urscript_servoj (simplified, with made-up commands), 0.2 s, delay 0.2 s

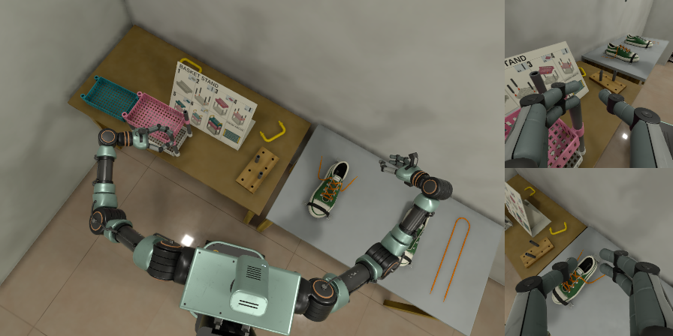R joints 48 48 79 70 -98 63, 621 -452 443, 54 40 -74, 51 -86 -10, 30, tips 0 -24 145, 12 23 147, -12 23 147. L joints 14 56 69 124 -83 1, 530 412 304, 40 -86 -32, -91 -40 -6, 26, tips 0 22 145, 12 -21 147, -12 -21 146. Torso joints 722. Base. Camera 95 75 1607, 29 -2 -96, 24 -97 9
right: servoj([0.8424, 0.8362, 1.3755, 1.2273, -1.7025, 1.1078])
right: rq_move(194)
right: set_thumb([0.000, -0.024, 0.145])
right: set_index([0.012, 0.023, 0.147])
right: set_middle([-0.012, 0.023, 0.147])
left: servoj([0.2459, 0.9691, 1.2128, 2.1704, -1.4483, 0.0234])
left: rq_move(202)
left: set_thumb([0.000, 0.022, 0.145])
left: set_index([0.012, -0.021, 0.147])
left: set_middle([-0.012, -0.021, 0.146])
set_torso([0.722])
set_base([0.000, 0.000, 0.0000])

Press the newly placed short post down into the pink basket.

right: servoj([0.8407, 0.8446, 1.3800, 1.2370, -1.7022, 1.1108])
right: set_thumb([0.000, -0.024, 0.146])
left: servoj([0.2373, 1.0095, 1.3054, 2.1795, -1.4302, 0.1520])
left: rq_move(184)
left: set_thumb([0.000, 0.026, 0.145])
left: set_index([0.012, -0.025, 0.147])
left: set_middle([-0.012, -0.028, 0.148])
set_torso([0.721])
set_base([0.000, 0.000, -0.0001])
